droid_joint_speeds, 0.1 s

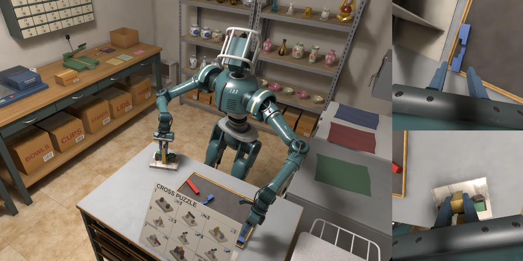R joints 64 30 -69 95 -117 84 20, 511 -84 121, 20 17 -96, 64 -77 0, 21. L joints 49 72 -61 68 -86 52 -79, 512 550 71, 42 -10 -90, -85 -39 -35, 38. Torso joints 467. Base. Camera 1191 954 1177, -54 -60 -59, -76 65 3

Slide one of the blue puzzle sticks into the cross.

[0.00, 0.03, 0.00, 0.05, 0.01, 0.02, 0.02, 0.99, -0.01, -0.04, 0.00, -0.06, 0.00, -0.02, -0.03, 0.66, -0.001, 0.000, 0.000, 0.00]
